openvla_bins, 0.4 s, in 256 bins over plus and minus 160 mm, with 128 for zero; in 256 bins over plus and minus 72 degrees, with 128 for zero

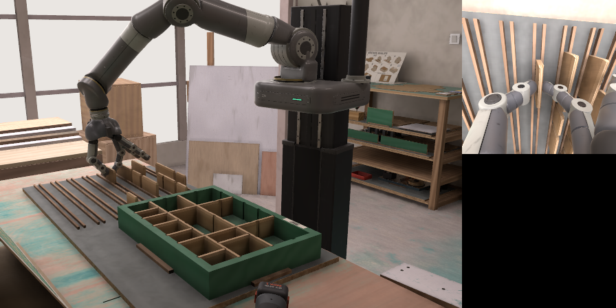R -407 48 1601, 9 95 31, 81 -25 54, 6, tips 0 -15 176, 30 121 160, 0 14 179, -30 125 156. Base. Camera 502, 0 -97 -25

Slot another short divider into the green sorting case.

128 121 127 128 128 128 0 128 144 119 128 118 136 128 101 111 128 120 134 128 128 128
